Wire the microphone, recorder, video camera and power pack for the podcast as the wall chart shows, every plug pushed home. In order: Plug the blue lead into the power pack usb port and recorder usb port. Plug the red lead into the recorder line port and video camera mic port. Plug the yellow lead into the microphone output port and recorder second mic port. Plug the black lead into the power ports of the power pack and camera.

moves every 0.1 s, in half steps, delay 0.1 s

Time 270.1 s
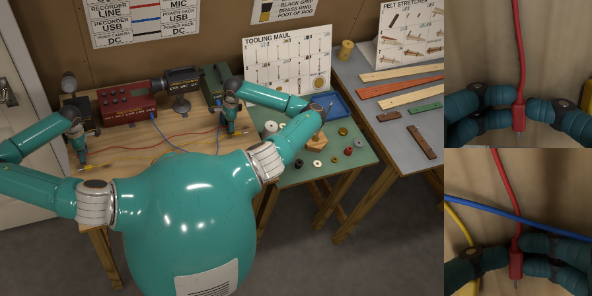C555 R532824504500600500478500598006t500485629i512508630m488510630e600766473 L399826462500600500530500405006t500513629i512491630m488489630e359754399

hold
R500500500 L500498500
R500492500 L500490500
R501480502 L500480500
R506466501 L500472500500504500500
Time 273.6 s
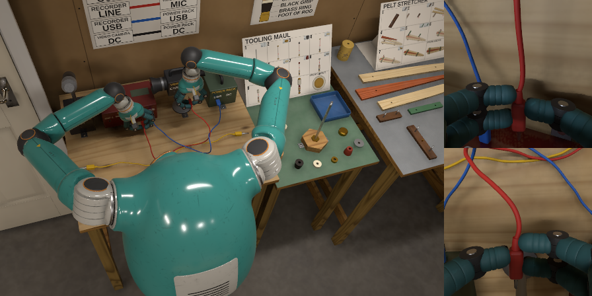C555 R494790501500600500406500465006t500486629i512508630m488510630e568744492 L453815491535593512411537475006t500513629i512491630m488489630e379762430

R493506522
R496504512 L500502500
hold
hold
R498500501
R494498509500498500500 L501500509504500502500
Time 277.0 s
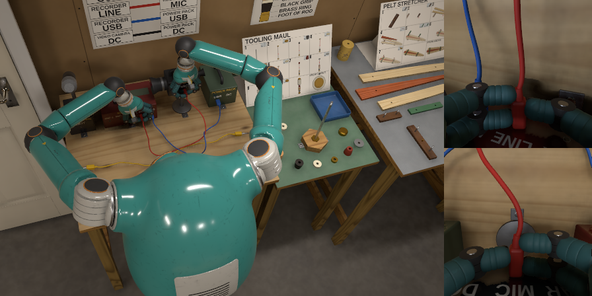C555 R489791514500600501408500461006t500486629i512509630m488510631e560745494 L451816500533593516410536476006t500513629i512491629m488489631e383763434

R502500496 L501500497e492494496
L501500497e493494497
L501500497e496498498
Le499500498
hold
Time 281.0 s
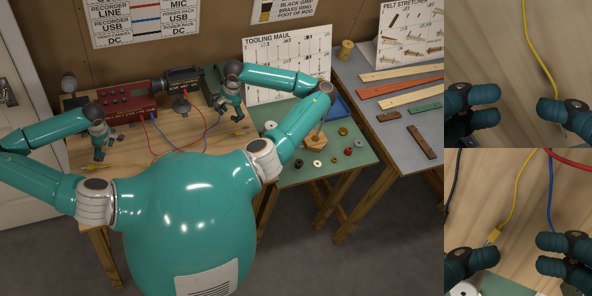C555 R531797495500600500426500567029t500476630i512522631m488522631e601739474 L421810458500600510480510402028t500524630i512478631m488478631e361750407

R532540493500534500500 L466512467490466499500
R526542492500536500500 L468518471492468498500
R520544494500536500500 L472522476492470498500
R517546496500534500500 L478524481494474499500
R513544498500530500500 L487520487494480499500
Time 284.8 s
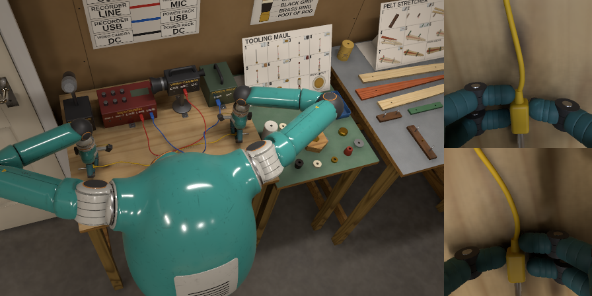C555 R541825494500600500486500599012t500482629i512508630m488514630e608747468 L410826449500600500512500401010t500516629i512489630m488488630e358754396

Rt500503500i500500499m500499500 Lt500495498m500505498
Rt500506498i500499499m500498499 Li500504498
Rt500507497i500498498m500496498
hold
Rt500505498i500496498
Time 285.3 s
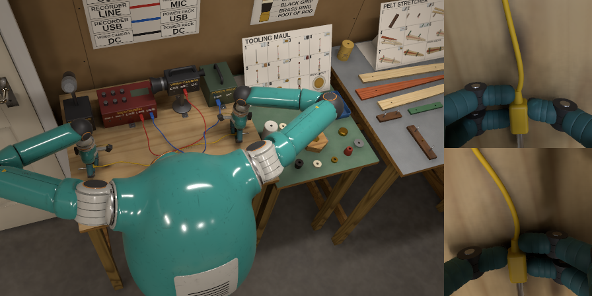C555 R541825494500600500486500599009t500484629i512508630m488513630e608747468 L410826449500600500512500401009t500515629i512490630m488488630e358754396

hold
hold
R500492500t500505498m500497499 L501494497
R500480500 L501484497
R500464500500498500500 L500474500500504500500
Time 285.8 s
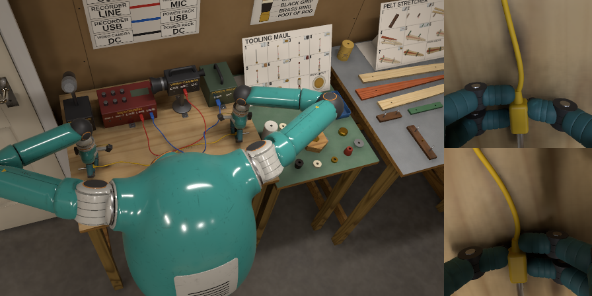C555 R541824494500600500486500599009t500485629i512508630m488513630e608746468 L410825449500600500512500401009t500515629i512490630m488488630e358754396

R497454499500492500500 L500472500503510501500
R487440492500482500500 L500474500506520501500
R474434479500472500500 L499478498507530500500
R458434466500466500500 L499478498509534499500
R444442456500464500500 L498478501510536501500
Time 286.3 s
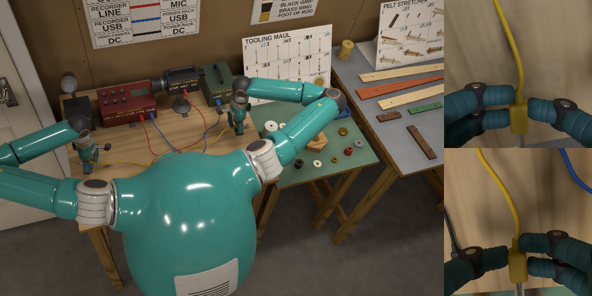C555 R537809491500600500470500595009t500485629i512508630m488513630e608741468 L410818449500600505495505400009t500515629i512490630m488488630e357749394

R438450450500464500500 L498478504511536498500
R437454448497464499500e448500544 L496478505511534498500
R436454447497464499500e440498547 L496480508509534499500
R434456448500464500500e431498548 L493484512508536497500
R429462451500464500500 L491490518508536494500
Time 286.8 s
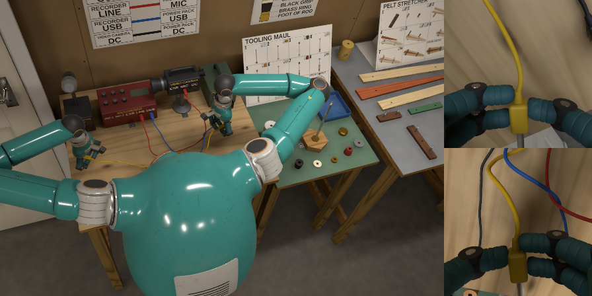C555 R520795477500600500440500580009t500485629i512508630m488513630e597740478 L409812450504599513463514408009t500515629i512490630m488488630e356744388

R422468456498464501500 L489494519508534494500
R417478462498464501500 L489498519508536494500
R413488467498464501500 L487500521509536496500
R410496469500464500500 L488502522508534494500e499492496
R408500474500464500500 L490504521507534493500
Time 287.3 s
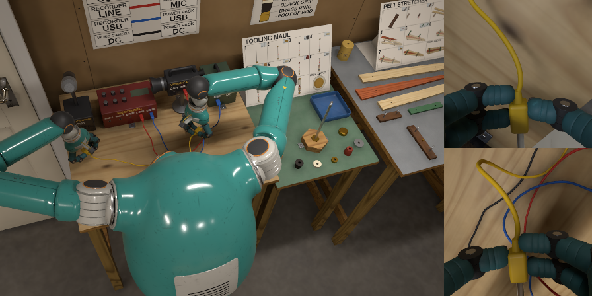C555 R498789466500600500417500555009t500485629i512508630m488513630e571741491 L406811456514597518436523427009t500515629i512490630m488488630e356742384

R407504480498464501500 L490506521507536493500
R406508486499464503500 L489506519507536493500
R407518494501464502500 L490508521507536493500
R410526505501464502500 L490508521506536491500
R413534514498464501500 L492510520506536491500
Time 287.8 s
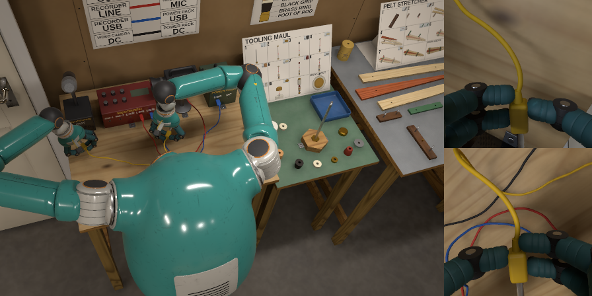C555 R473791463501600500403501524009t500485629i512508630m488513630e542744494 L404813461527595518418532453009t500515629i512490630m488488630e356743384

R415538520498464501500 L492510520504534492500
R416538522501464502500 L493510522503526493500
R417538524502464503500 L493512522502516496500
R416540525501464502500 L493512522501508497500
R420544527501464502500 L493512519
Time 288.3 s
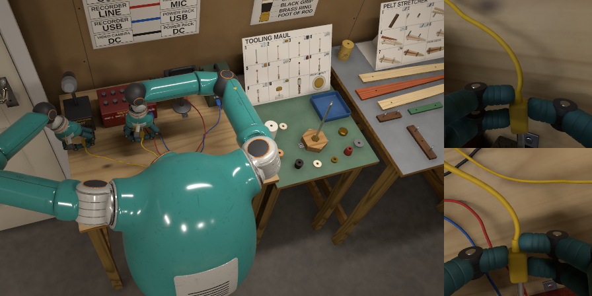C555 R450801468501600500400501490009t500485629i512508630m488513630e523750490 L402816467537592513412539474009t500515629i512490630m488488630e356749389

R431546534499466503500e450510476 L496508512
R444546542499468503500 L498502504501500502500
R463540542501478502500
R480536535501488502500
R490526528
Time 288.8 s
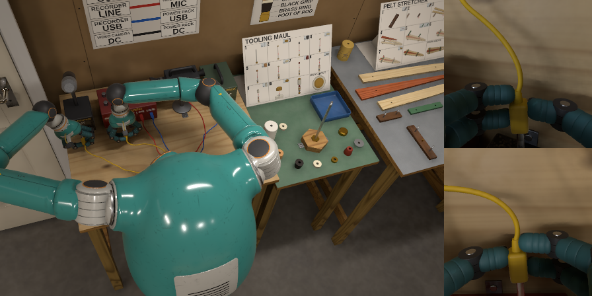C555 R435813477501600499407501465009t500485629i512508630m488513630e510753484 L401817469537592513411539475009t500515629i512490630m488488630e357750391

R494518521501498502500
R498510511
hold
hold
hold
R494498509500508500500 L498500511502508499500
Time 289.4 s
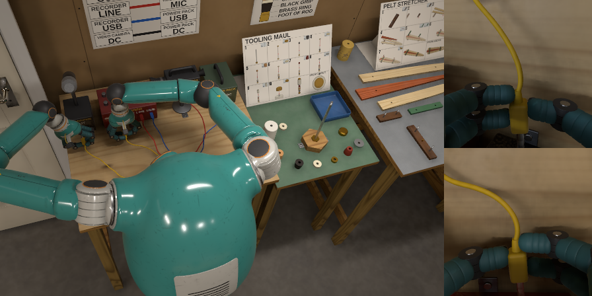C555 R434816481500600500407500463009t500485629i512508630m488513630e509755483 L401817469537592513411539475009t500515629i512490630m488488630e357750391

R488496518498514501500 L497500521504512499500
R488496518498510501500 L496500522503508501500
R494498513 L496500515501504502500
R497500507500502500500 L497500507
R499500503
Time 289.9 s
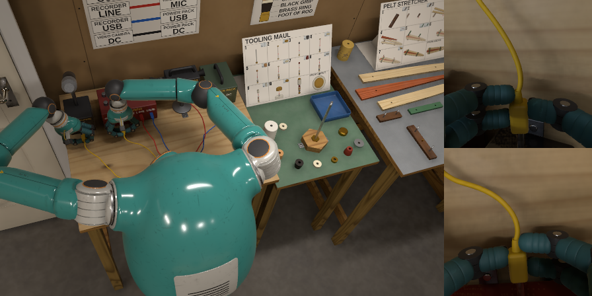C555 R432816484500600499405500469009t500485629i512508630m488513630e507755482 L401817473537592512410539481009t500515629i512490630m488488630e358752394

hold
hold
R499500506499500498500 L497500507
R498502511 L495502511500498500500
R497502509499498498500 L497502509
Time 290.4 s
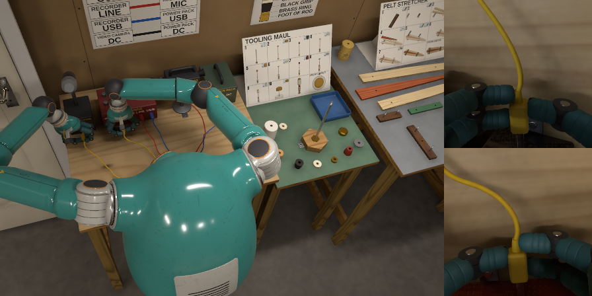C555 R432816486501600499405500470009t500485629i512508630m488513630e506755482 L400817474537592512410539481009t500515629i512490630m488488630e358752395

R497500507 L497500507
R497500507500500500500 L497498507
R498500508 L498500508
R497500509 L497500509
R495500511 L495500511
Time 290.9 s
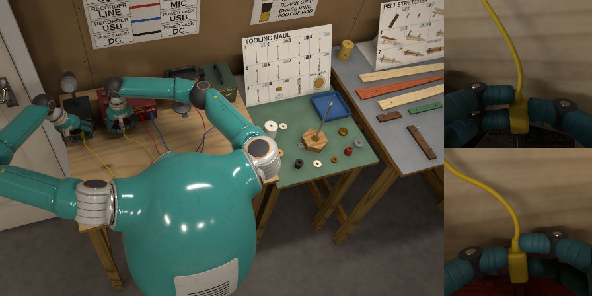C555 R431816488501600498405500469009t500485629i512508630m488513630e505755481 L399817476537592512410539480009t500515629i512490630m488488630e358753397

R496500512 L496500512
R496500512 L496500512
R496500512 L496500512
R496500515 L494500513
R495500518 L493500514
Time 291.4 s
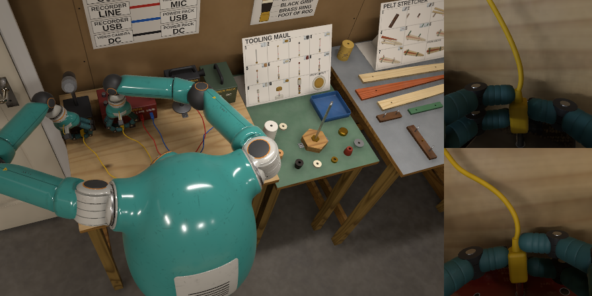C555 R430816490501600498405500469009t500485629i512508630m488513630e504754480 L398817479537592512410539480009t500515629i512490630m488488631e359754399

R496500515 L496500515
R495500518 L496500515
R494500521 L492500517
R494500523 L492500520
R495500525 L491500523
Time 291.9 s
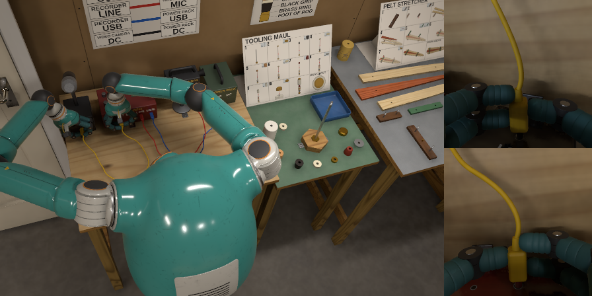C555 R429816492501600498405500469009t500485629i512509630m488513630e502754479 L398817481537592512410539481009t500515629i512490630m488488631e360755401

R495502525 L491500523
R496500522 L493498522
R496500519 L494500516
L494500513
hold
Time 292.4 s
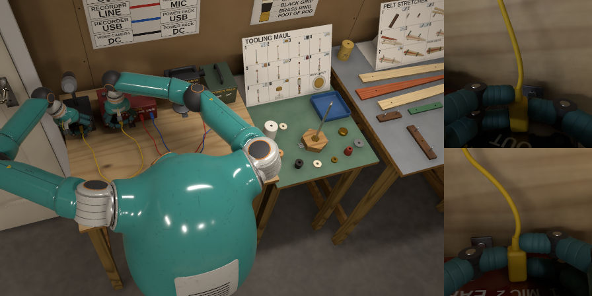C555 R429816494501600498405500468009t500485629i512508630m488513630e500754478 L397817483537592512410539481009t500515629i512490630m488488631e361755403

hold
R500500507 L498500504
R503500498 L499500496
R503500498
L501500497500500500500
R502500499i500495498
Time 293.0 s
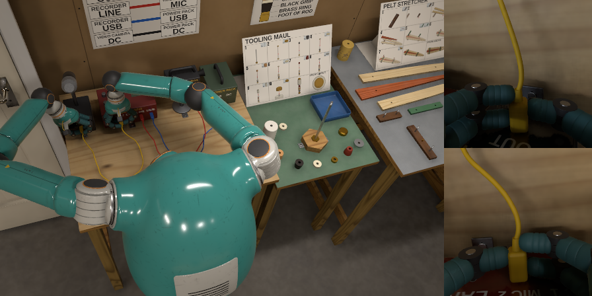C555 R429816494501600498405500469009t500485629i512509630m488513630e502754479 L397817483537592513410539481009t500515629i512490630m488488631e360755402

Rt500504498i500496498m500497499 Lt500497498i500503499m500504498
Lt500496498m500505498
Rt500501499i500500499m500500499 Lt500495498i500504499
R500502500t500497500i500507500m500504500
Rt500493501i500511500m500507500
R500500500i500511501 Lm500506497
hold
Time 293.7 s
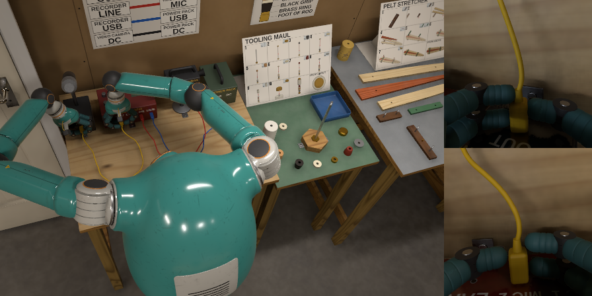C555 R429816494501600498405500469018t500481629i512516630m488518630e501754479 L397817483537592513410539481008t500515629i512490630m488488631e360755402

Ri500503500
R500500500503496501500
R500500500504490502500
R502500499504488502500
R502498499504490502500
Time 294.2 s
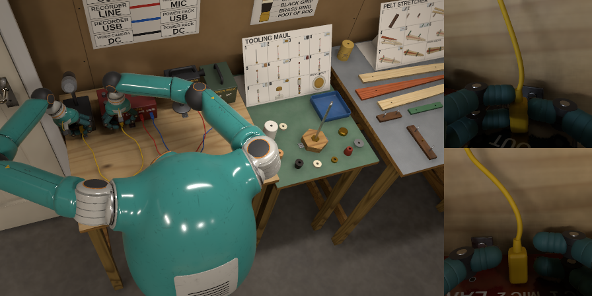C555 R429816494500600500406500465025t500478630i512520631m488520630e502754479 L397817483537592513410539481008t500515629i512490630m488488631e360755402

R502498499504494502500
hold
hold
R500500500
Rt500506500i500496500m500496501
Rt500507500i500495500
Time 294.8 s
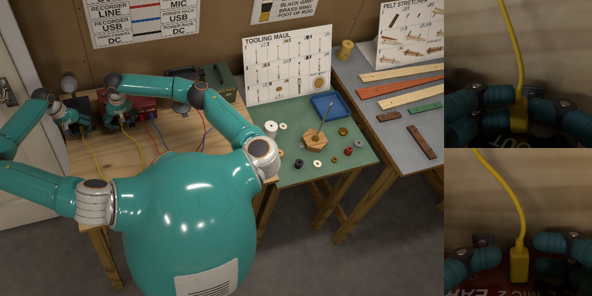C555 R429816494499600502408500461025t500478630i512520631m488520630e504754480 L397817483537592513410539481008t500515629i512490630m488488631e360755402

Ri500495500m500495500
Ri500495500m500495500
Rt500502500i500495500m500495500
Rt500502500i500495500m500495500
Rt500503500i500495500m500500499
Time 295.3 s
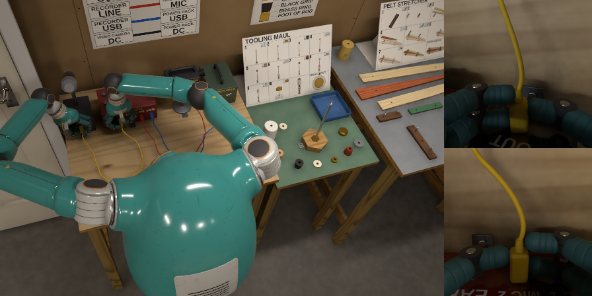C555 R429816494499600502408500461011t500485630i512513631m488514631e504754480 L397817483537592513410539481008t500515629i512490630m488488631e360755402

Rt500498499i500495500
Rt500501499i500499500m500497499
Rt500503497i500498498m500495498
Rt500506497i500497497m500494498
Ri500496498m500494498
Ri500496498
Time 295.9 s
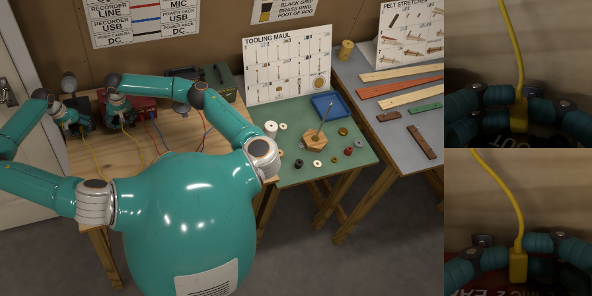C555 R429816494499600502408500461009t500486629i512510630m488513631e504754480 L397817483537592513410539481008t500515629i512490630m488488631e360755402

hold
hold
Rt500505497
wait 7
R499500506
R498500508
R497498514
R497498517500500500500
hold
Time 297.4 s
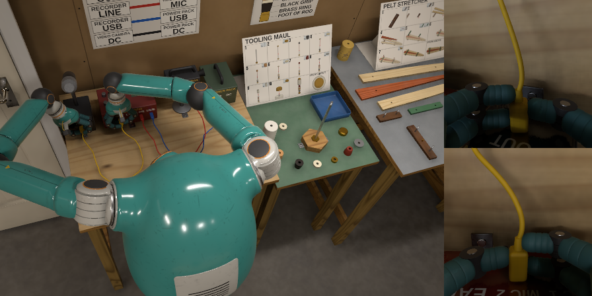C555 R429816494499600501408500461008t500486629i512510630m488513631e503754480 L397817483537592513410539481008t500515630i512490630m488488631e360755402

hold
R497500517
R496500519
hold
hold
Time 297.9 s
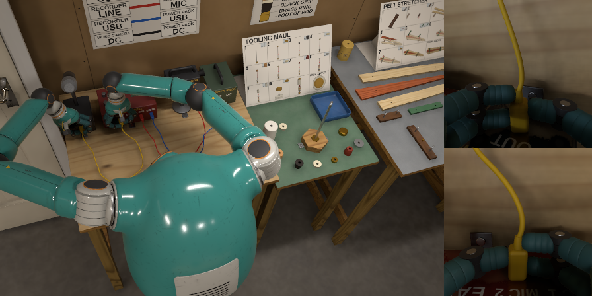C555 R429816495499600501408500460008t500486629i512510630m488512631e502754479 L397817483537592513410539481008t500515630i512490630m488488631e360755402

R500498507
R504498499e507492507
R503498498
hold
R502500499
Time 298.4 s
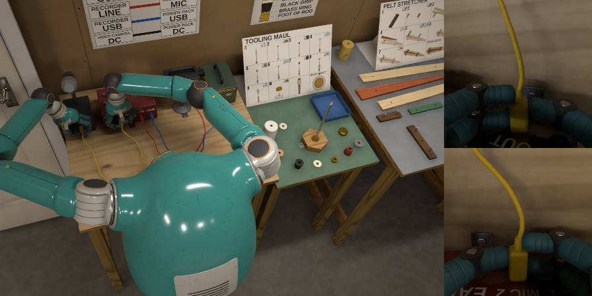C555 R429816494499600502408500461009t500486629i512511630m488513631e503753480 L397817483537592513410539481008t500515630i512490630m488488631e360755402

hold
Li500504498
Rt500502499i500500499m500498498 Lt500498498i500500499m500502498
Rt500496500i500506500m500504499 Lt500504499i500493500m500495499
Rt500491502i500511500m500509500 Lt500508500i500488500m500490499
Rt500490502i500511500m500509500 Lt500508501i500488501m500490500
Rt500494500 Lt500505501i500493501
Ri500503500m500503500 Lt500502500i500497500m500497500
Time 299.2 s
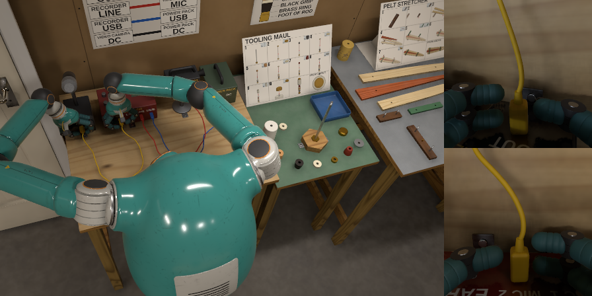C555 R429816494499600502408500461026t500478631i512521630m488521631e503753480 L397817482537592513410539481025t500522630i512479631m488479630e360755402

hold
hold
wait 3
R502482496 L496486493
R505466489 L491470487
R517458479500502500500 L487462473500498500500e488468472
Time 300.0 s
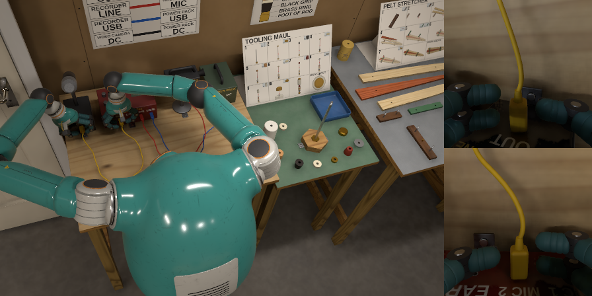C555 R429813494499600502408500461029t500477629i512522630m488522631e504753480 L396815482537592513410539480028t500523629i512478631m488478630e360754401

R529464468500506500500 L487468463498494501500
R537470468500518500500 L491476461499484503500
R539480469499528498500 L493484464499474506500
R544482473499534498500 L493490464497468507500
R549478477499536498500 L494492463494466506500
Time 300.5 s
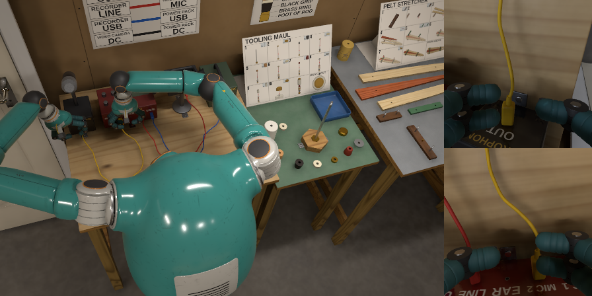C555 R438805486499600502403500476029t500477629i512522630m488522631e512750486 L393808473532593517413536467028t500523629i512478631m488478630e357746391

R551474483497536499500 L493494461494466506500
R552472487497538499500 L493496461494464506500
R552472492499538498500e545484518 L493498461494464506500
R552472494499536498500e544482516 L493500461493464504500
R552472494499536498500e547484512 L493502461493464504500
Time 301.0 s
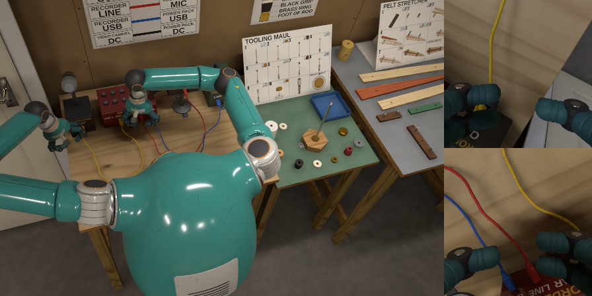C555 R452798482500600502401500510029t500477629i512522630m488522631e525747491 L391807462520596521426529439028t500523629i512478631m488478630e355739381

R552470494499538498500 L494502463495466503500
R553472496499538498500 L494502463493466504500
R554474498497536499500 L493504461493464504500
R555478497498536501500 L494504463493464504500
R557482496500538500500 L494504463492464503500
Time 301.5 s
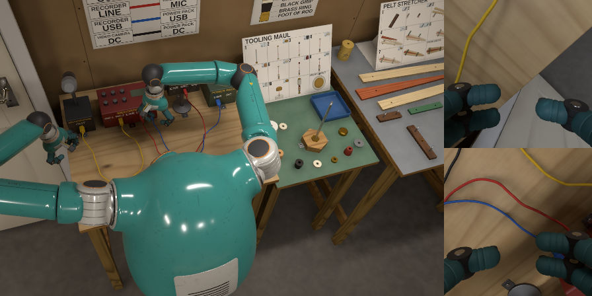C555 R466791481500600501410500543029t500477629i512522630m488522631e538744494 L389808452509597521450522416028t500523629i512478631m488478630e356734373

R557490496499538498500 L494504463491464501500
R557496496499536498500 L492504462491464501500
R559504494499536498500 L492506462494466502500
R559510494500536500500 L494504463494466502500
R554512495500534500500 L494504463491464501500
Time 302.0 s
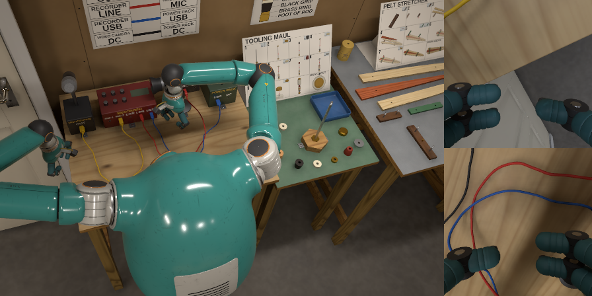C555 R482789480500600501430500572029t500477629i512522630m488522631e553743494 L387809442501599515480515403028t500523629i512478631m488478630e357730367

R550512496499532498500 L493504464490464499500
R539512498497526499500 L492506462492464498500
R528508498498518501500 L493504461493466497500
R515504497500510500500 L494504463493466497500
L493504464492464498500
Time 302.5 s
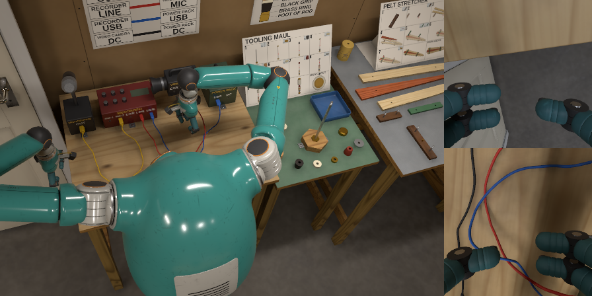C555 R493792479500600500449500586029t500477629i512522630m488522631e566744493 L385810431498600508513508401028t500523629i512478631m488478630e359726363

L492506462492464498500
L492506462493466497500
L493504468495470496500
L495502474495476496500
L497502485496486498500
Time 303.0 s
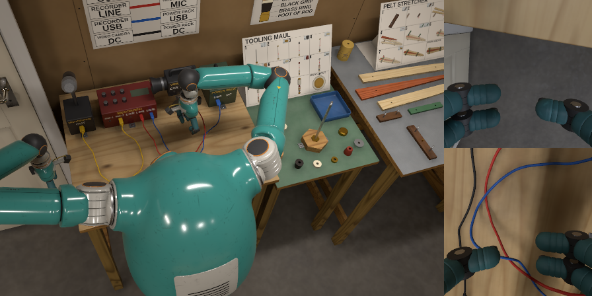C555 R493792478500600500450500587029t500477629i512522630m488522631e566744492 L384811422500600501543501410028t500523629i512478631m488478630e361721357

hold
hold
hold
B500498499
B498494495
B496488491
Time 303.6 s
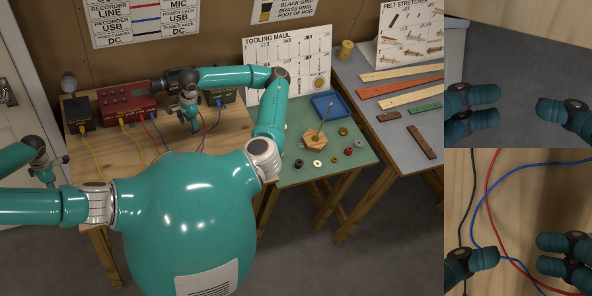C555 R493792479500600500450500587029t500477629i512522630m488522631e566744492 L383812421500600500546500411028t500523629i512478631m488478630e362720357

B494481486
B492475482
B490470478
R503500501 B489468476
B488466474
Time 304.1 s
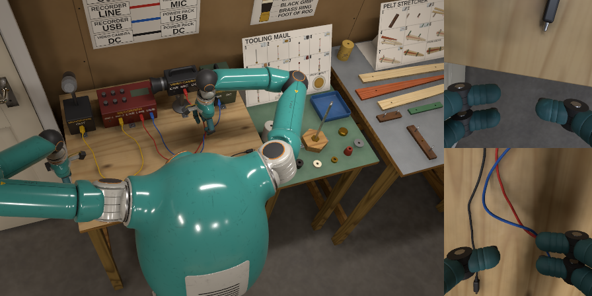C555 R510792479500600500455500589029t500477629i512522630m488522631e584744488 L397812427500600500541500409028t500523629i512478631m488478630e372720364

B488466474
B489466475
B490468476
B491472479
B492477483
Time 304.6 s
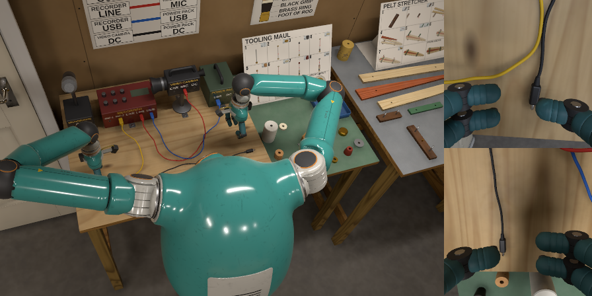C555 R539792476500600500464500593029t500477629i512522630m488522631e613744479 L421811436500600500532500405028t500523629i512478631m488478630e390720376

B494483487
B496489491
hold
hold
hold
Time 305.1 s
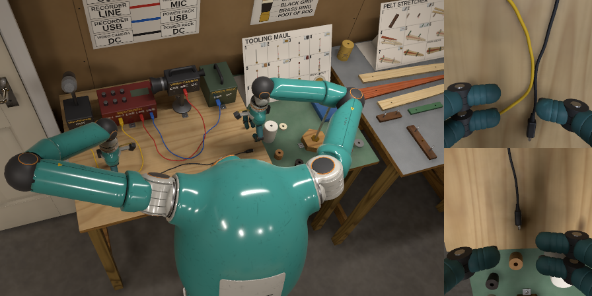C555 R551792474500600500468500595029t500477629i512522630m488522631e625744474 L433811439500600500528500404028t500523629i512478631m488478630e398720380

R497524499 L481500486
R499552498 L465500473
R498572497 L455502465
R494576499 L452506464
R494566499 L461514471
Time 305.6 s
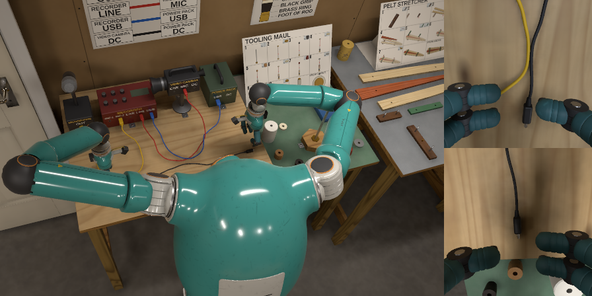C555 R550802474500600500468500595029t500477629i512522630m488522631e625750474 L426812434500600500528500404028t500523629i512478631m488478630e401714375

R497552499 L474522479
R497538499 L485522488
R497528499 L492520496
R500516500 L497512499
hold
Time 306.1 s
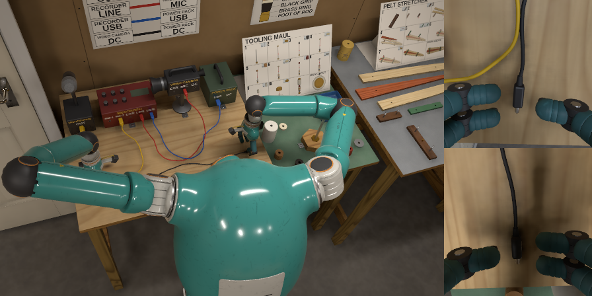C555 R549815474500600500468500595029t500477629i512522630m488522631e624757473 L419817429500600500528500404028t500523629i512478631m488478630e402712372

L500500500
hold
hold
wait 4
R504516499 L499516498500502500500
R510530501 L496530498500504500500
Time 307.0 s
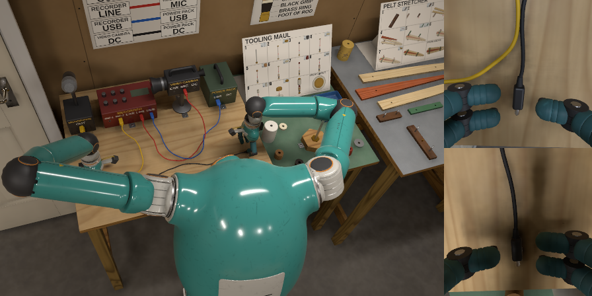C555 R549816474500600500468500595029t500477629i512522630m488522631e624758473 L419817429500600500528500404028t500523629i512478631m488478630e402712373

R510532501 L496532498500504500500
R504526499 L499526498
R502522499 L499522498
R502518499 L500516500
R500512500 L500512500
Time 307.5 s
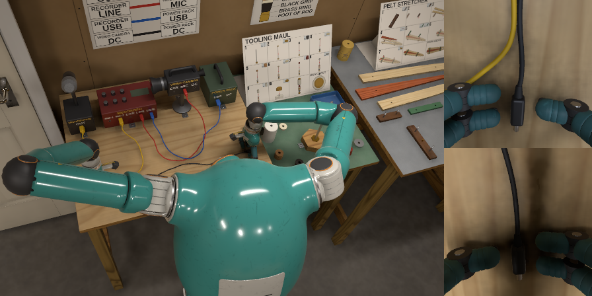C555 R551823474500600500468500595029t500477629i512522630m488522631e626762471 L418825429500600500526500403028t500523629i512478631m488478630e400716376

R498508501 L500508500
hold
R500504500 L500504500
Li500500501
Rm500500501 Lt500500501m500500501
Rt500506501i500496501m500496501 Lt500495501i500503501m500504501
Li500504501
Rt500505500i500495500m500495500 Li500505500m500505500
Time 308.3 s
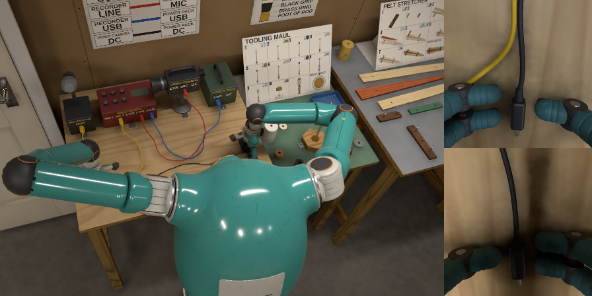C555 R551824474500600500468500595024t500479629i512521630m488520630e626763471 L418826429500600500526500403025t500521629i512479630m488479630e399717376

Rt500503500i500495500m500495500 Lt500497500i500505500m500505500
Ri500495500m500495500 Li500505500m500505500
Rt500502500i500495500m500495500 Lm500505500
Rt500503500i500496500m500496500 Lt500498501i500504501m500504501
Rt500503500i500496500m500496500 Lt500497501i500504501m500504501
